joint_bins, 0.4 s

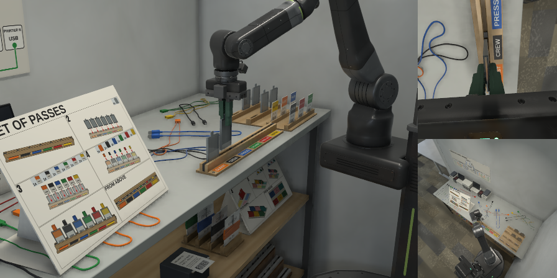R joints -76 37 78 0 65 150, 249 498 1023, 0 0 -100, -96 -27 0, 6. Torso joints 493. Base. Camera -723 1481 1413, 69 -65 -31, -69 -73 0

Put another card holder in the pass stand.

129 133 131 130 119 127 0 128 128 128 128
